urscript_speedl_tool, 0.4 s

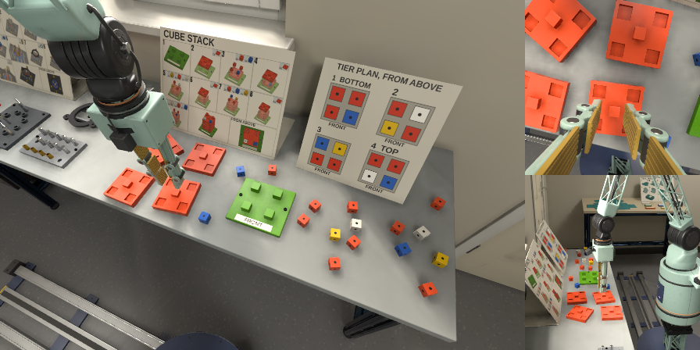R -265 538 389, 0 100 0, 97 0 -26, 36. Camera 619, -3 81 59, 100 4 0

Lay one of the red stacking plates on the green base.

speedl(in_tool([0.001, 0.000, 0.013, 0.00, 0.00, 0.00]), a=5)
rq_move(202)
